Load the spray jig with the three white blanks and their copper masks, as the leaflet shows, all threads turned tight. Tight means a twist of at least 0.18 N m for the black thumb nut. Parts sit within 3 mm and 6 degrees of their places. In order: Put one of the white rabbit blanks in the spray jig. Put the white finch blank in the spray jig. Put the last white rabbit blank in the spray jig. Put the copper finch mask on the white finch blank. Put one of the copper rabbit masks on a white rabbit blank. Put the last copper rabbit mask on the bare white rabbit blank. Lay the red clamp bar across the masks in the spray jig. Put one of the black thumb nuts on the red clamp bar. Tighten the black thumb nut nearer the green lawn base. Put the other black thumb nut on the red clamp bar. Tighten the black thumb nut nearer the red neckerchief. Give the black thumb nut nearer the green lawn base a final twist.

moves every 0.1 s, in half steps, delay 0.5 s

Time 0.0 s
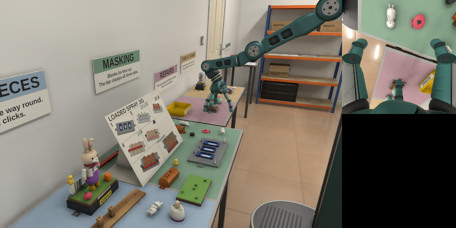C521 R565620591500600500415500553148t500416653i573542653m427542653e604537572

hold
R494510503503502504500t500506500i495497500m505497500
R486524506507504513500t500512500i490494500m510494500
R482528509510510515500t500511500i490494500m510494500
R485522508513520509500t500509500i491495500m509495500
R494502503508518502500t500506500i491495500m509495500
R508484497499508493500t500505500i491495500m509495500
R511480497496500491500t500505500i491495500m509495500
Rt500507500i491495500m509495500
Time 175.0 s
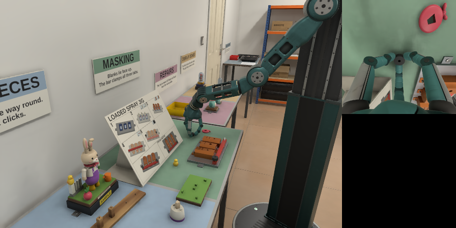C521 R527646558500600500562500422023t500481653i518510653m483510653e595559525

hold
hold
hold
R499500502
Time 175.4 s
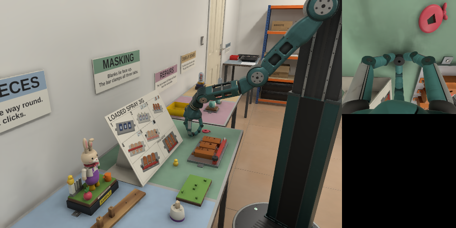C521 R527646558500600500563500422021t500481652i517510651m484509652e595559525

hold
R499500502
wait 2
R500482500500502500500
R500462500
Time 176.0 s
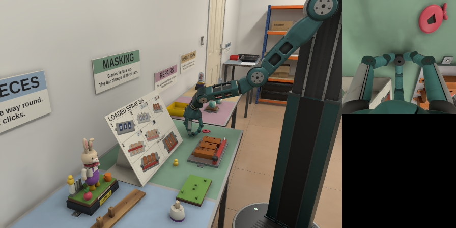C521 R527646558500600500563500422021t500481652i517510652m484509652e594559526

R501438498
R507424504
R534434522499498497500
R563456544
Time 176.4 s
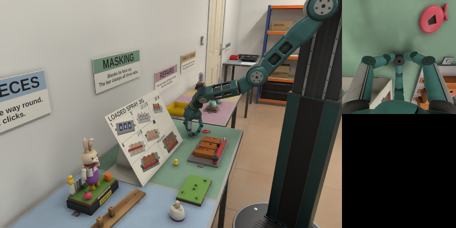C521 R527645558500600500562500422021t500481652i517510652m484509652e595560525

R582476559498498495500
R587488562499498493500
R582496554499498493500
R570502543501498494500
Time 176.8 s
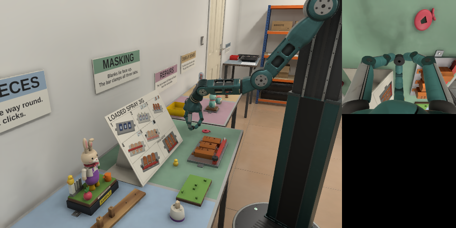C521 R528632559500600500562500422021t500481652i517510652m484509652e602564524

R551506531501498494500
R534508522500500496500
R519506512499500497500
hold
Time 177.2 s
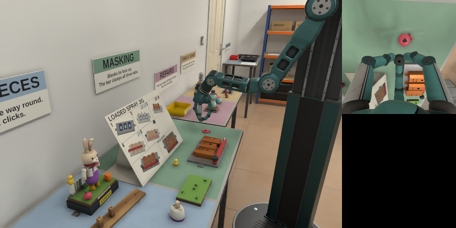C521 R545627571503600499563497423021t500481652i517510652m484509652e613568526

hold
R498500499
B499500501
B494500507
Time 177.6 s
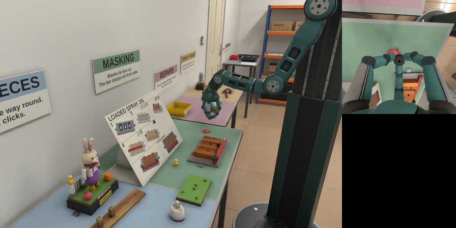C521 R555628577507600499564495423021t500481652i517510652m484509652e617570527

B485500520
B474499535
Ri491494496 B465498548
R505498503i491493496 B456498558
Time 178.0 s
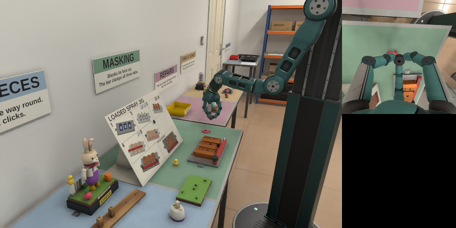C521 R555628577507600499564495423021t500481652i517510652m484509652e617570527

Ri491493496 B450497566
R500500500i491493495 B445496572
Ri491493495 B443496575
Ri491493495 B444496572
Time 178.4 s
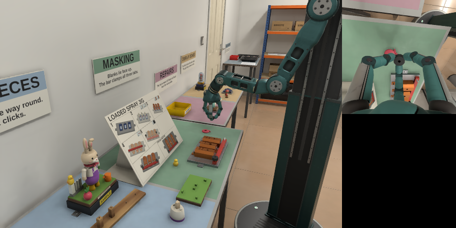C521 R557629574507600500571495429021t500481652i517510652m484509652e624570530

Ri492493496 B447496570
Ri492493496 B452497564
Ri492493495 B458498554
Ri492493495 B466498544
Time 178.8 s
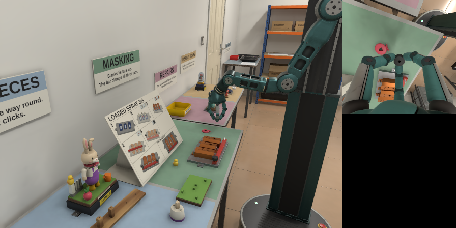C521 R564628570507600502584495446021t500481652i517510652m484509652e638570541

R498502499i492493495 B477499531
Ri492493496 B488499516
R499500497i492493496 B499499503
R497500496i492493496 B511499498
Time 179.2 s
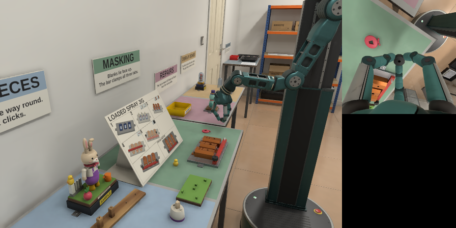C521 R571628568507600503593495463021t500481652i517510652m484509652e649570553

Ri492493496 B523499495
Ri492493496 B534499494
Ri492493496 B544499493
Ri492493496 B553499490
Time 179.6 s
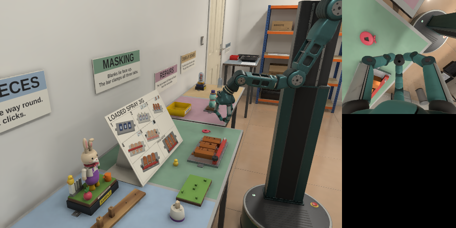C521 R573628568506600503595495468021t500481652i517510652m484509652e651570557

Ri492493496 B560499488
Ri492493496 B564499485
Ri492493496 B567499484
Ri492493496 B567499483
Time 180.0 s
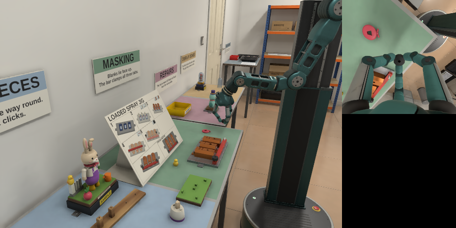C521 R569628559506600503594495465021t500481652i517510652m484509652e647570545

Ri492493496 B565499484
Ri492493496 B561499485
Ri492493496 B555499486
Ri492493496 B547500488
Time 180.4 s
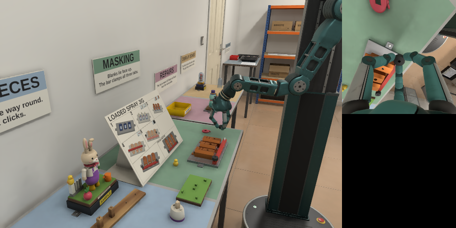C521 R560628538507600503592495461021t500481652i517510652m484509652e638570521

Ri492493496 B537500491
Ri492493496 B526500494
Ri492493496 B515500496
Ri492493496
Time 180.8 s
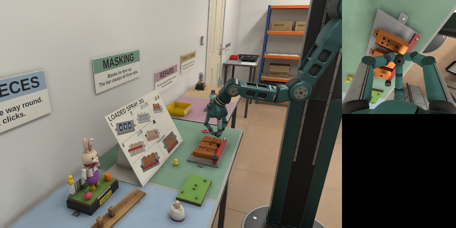C521 R551629518507600503590495457021t500481652i517510652m484509652e628570498

Ri492492496
Ri492492496
Ri492492496
Ri492492495
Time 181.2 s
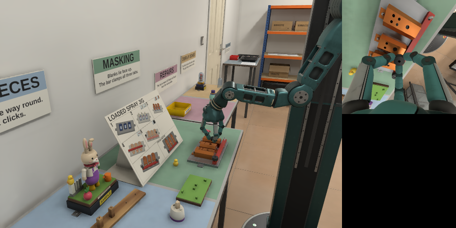C521 R547629509507600503589495455021t500481652i517510652m484509652e624570488

Ri492492495
Ri492492495
Ri492492496
Ri492492496m509494495
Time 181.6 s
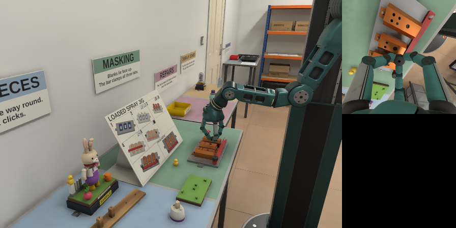C521 R547628510507600502589495455021t500481652i517510652m484509652e624570488

Ri492492496m509494495
R502500501i492492495m509494494
R510496515499504502500i492492495m509494494
R525490534499510506500i492492495m509494495
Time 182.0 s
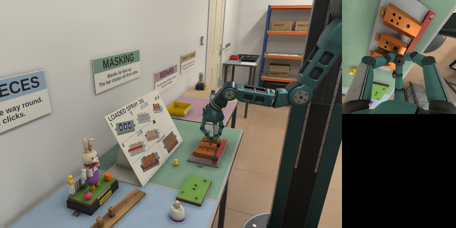C521 R547628510507600502589495455021t500481652i517510652m484509652e624570488

R543492556499516506500i492492496m509494496
R557500573499522506500i492492496m509494496
R561514577499522506500i492492496m509494496
R559526569500520504500i492492495m509494495
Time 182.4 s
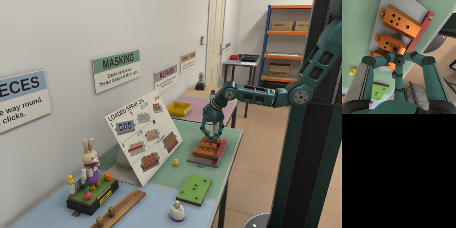C521 R548628511506600502589495454021t500481652i517510652m484509651e624570488

R545526553501516503500i492492495m509494495
R531522536499512502500i492492495m509494495
R515512519500506500500i492492495m509494495
R505504507i492492496m509494496
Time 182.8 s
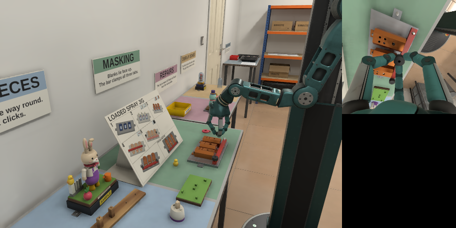C521 R558628525501600500581499442021t500481652i517510652m484509652e633572490

Ri492492496m509494496
Ri492492496m509494496
Ri492492495m509494495
R500502500i492492495m509494495
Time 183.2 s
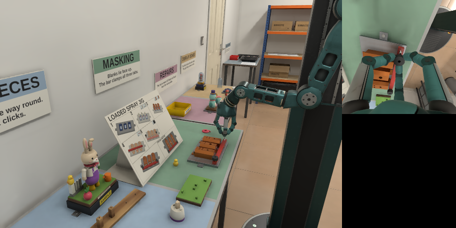C521 R566633533500600499576500435021t500481652i517510652m484509651e637573490

R503506499502500501500i492492495m509494495
R503508499i492492495m509494495
R500510500i492492496m509494496
R500512500i492492496m509494496
R500512500i492492496m509494496
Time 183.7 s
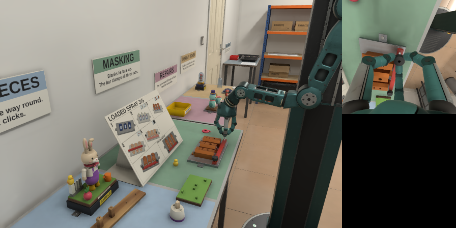C521 R566633533500600500576500435021t500481652i517510652m484509652e637573490

R500512500i492492495m509494495
R500512500i492492495m509494495
R500512500i492492495m509494495
R500510500i492492495m509494495
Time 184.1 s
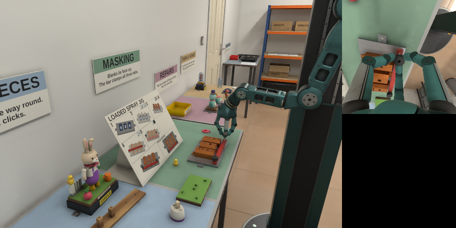C521 R566635533500600501576501435021t500481652i517510652m484509652e637573490

R500506500i492492495m509494495
R500500500i492492496m509494496
Ri492492496m509494496
Ri492492496m509494496
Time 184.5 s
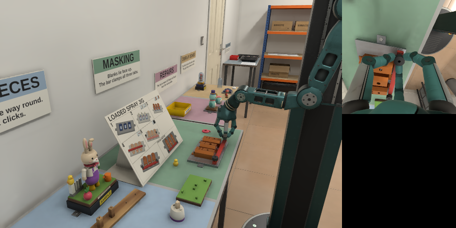C521 R566638533500600501576500435021t500481652i517510652m484509652e637573490

R500500500i492492495m509494495
Ri492492495m509494495
Ri492492495m509494495
R500500500499510502500i492492496m509494496
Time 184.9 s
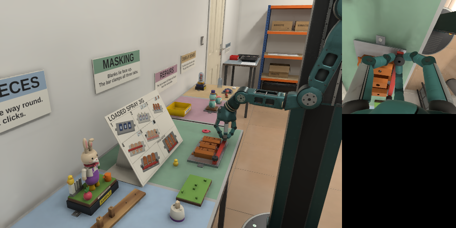C521 R566638533500600501576501435021t500481651i517510652m484509652e637573490

R500500500495546502500i492492496m509494496
R500500500491580504500i492492496m509494496
R500502500494602503500i492492496m509494496
R500502500496612500500i492492495m509494495
R498500499497616496500i492492496m509494495
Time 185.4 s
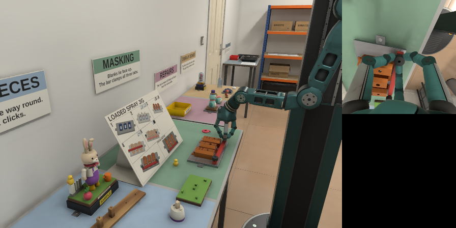C521 R566638533499600500574501433021t500481651i517510651m484509652e637573490

R498500499496616495500i493492496m509493495
R498500499496614495500i493492496m509493495
R498500499495616497500i492492495m509494495
R498500499495616497500i492492495m509493495
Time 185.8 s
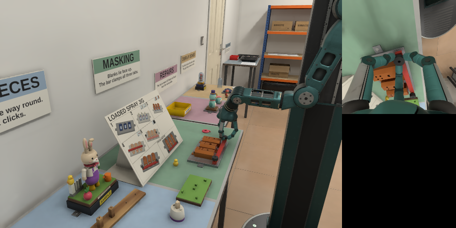C521 R566638533496600497515497401021t500481652i517510651m484509652e631571491

R498500499495616497500i492492496m508494496
R498500499493616496500i492492496m508494496
R497500501493616496500i493492496m508493496
R497500501495614497500i493492495m508493495
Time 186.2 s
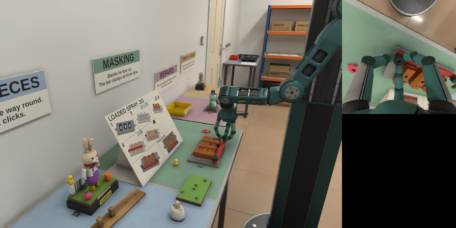C521 R566638533496600497436495423021t500481652i517510651m484509652e617566497

R496500500495614497500i492492495m508493495
R496500500495616497500i492492496m508494496
R497500501494616499500i493492496m508493496
R497500501496616500500i493492496m508493496
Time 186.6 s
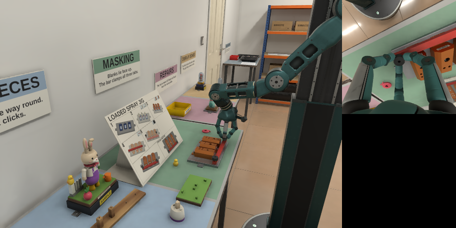C521 R566638534496600498400496498021t500481651i517510652m484509652e605557506

R497500501496616498500i493492496m508493496
R497500501496616498500i493492496m508493496
R497500501496614500500t500508497i493492496m508493496
R497500501496614500500i493492496m508493496
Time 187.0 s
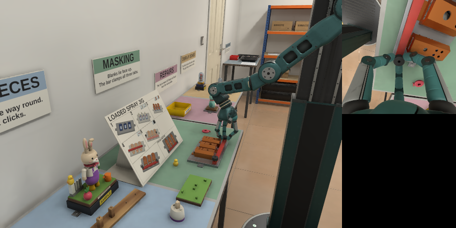C521 R566638533497600498432500573021t500481652i517510652m484509652e605553514

R497500501496616498500i493492496m509493496
R497500501496616498500i493492496m509493496
R497500501496616498500i493492496m509493495
R499500502496614498500i493492496m509492495
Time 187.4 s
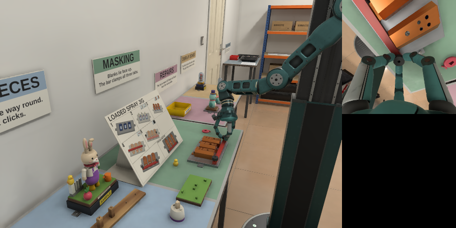C521 R566638533497600498510503599021t500481652i516510652m484509652e618562511

R500500500496614498500i493492496m509492495
R500500500496608498500i493492496m509492495
R500500500498600499500i493492496m509492495
R497500501498580499500i493492496m509492495
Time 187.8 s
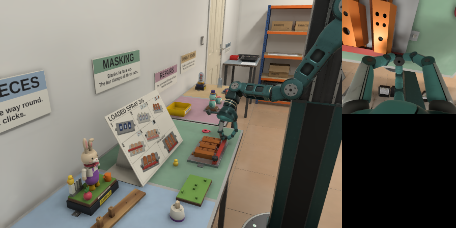C521 R566638533497600497582504558021t500481652i517510652m483510652e630569502

R497500501499544502500i493492496m509492495
Ri493492496m509492495
Ri493492496m509492495
Ri493492496m509492495
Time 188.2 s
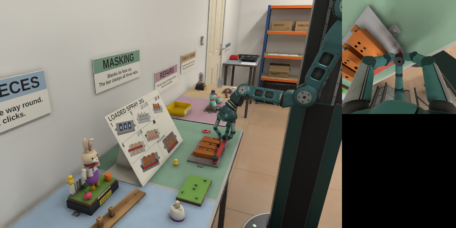C521 R566638533497600497599503483021t500481652i517510652m483510652e638573493

R498496499t500504498i496495497m506495497
R500488500499500497500t500501500i499499500m501499500
R500484500497486496500t500499500i501500500m499500500
R500484500496448495500t500499500m499501500
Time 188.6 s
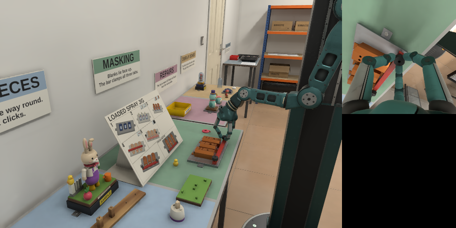C521 R566638533496600498593503464021t500482652i517510652m483510652e639573491

R500490500494416495500t500498499i501501499m498501499
R500494500495398497500t500497500
R499498502496390503500t500497500i502501500m498501500
R499500502496386507500t500498501
R499500502496384507500i501501501
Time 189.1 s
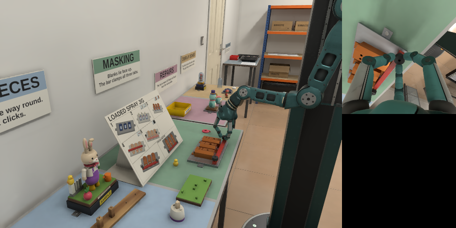C521 R566636533498600497596501472024t500481652i518511652m482510653e637573493

R500500500498384508500
R500500500498386508500t500499500m499501500
R498500499497386505500
R498498499497384505500
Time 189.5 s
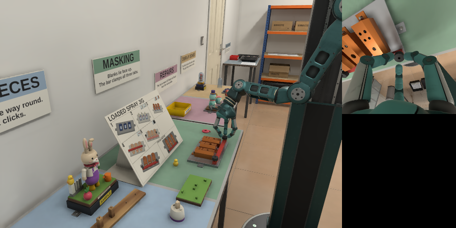C521 R566635533502600494589501545028t500477652i519511652m481511652e629569503

R498498499497384505500
R498500499496386507500
R500498500496386507500
R501498498499384506500
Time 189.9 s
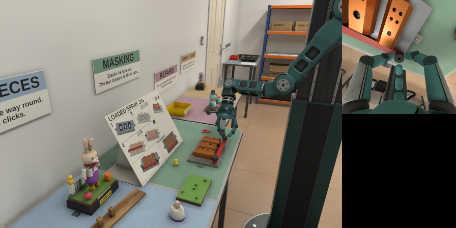C521 R566635534501600495525505597030t500476652i521512652m480512652e616560513

R499500497499384506500
R499500497499386506500
R501500498499386506500
R503500499499384506500
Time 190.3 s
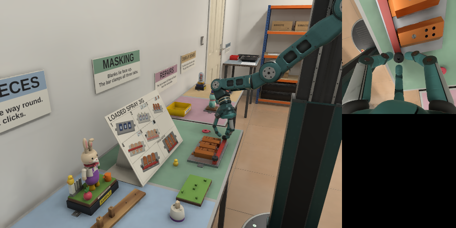C521 R566635534501600494444506582031t500476652i521512652m479512652e602549517

R503500499499384506500
R501500498498384508500
R501500498497386505500
R503500499499386506500
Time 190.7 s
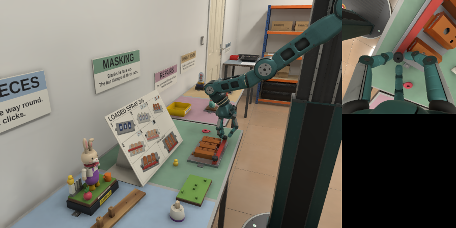C521 R565635534501600494401502512031t500476652i521512652m479512652e601552509

R501502498498384508500
R503502499498384508500
R503500499498386508500
R503500499498388508500
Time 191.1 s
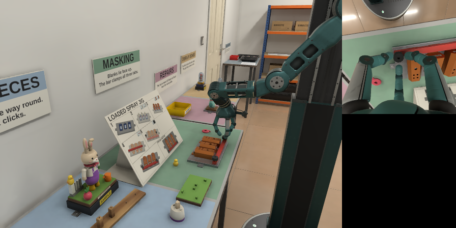C521 R566635533501600494425497434031t500476652i521512652m479512652e612563499

R502508501503394511500
R502518501506400514500
R502516501507424513500
R500506500504464509500
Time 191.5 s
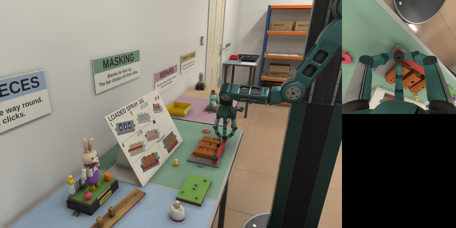C521 R566635533502600493501493400031t500476652i521512652m479512652e627570493

R500502500501490503500
hold
hold
Rt500505500i496497500m504498500
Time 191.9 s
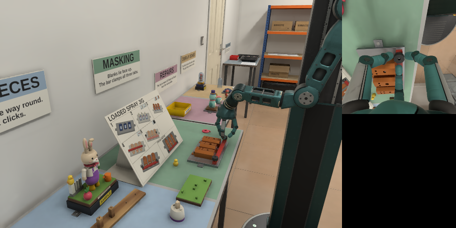C521 R566637533498600496569498428031t500476652i521512652m479512652e637573491

hold
Rt500505500i495497500m504498500
Rt500505500i500500499m504498500
Rt500502499i496498498m502499499
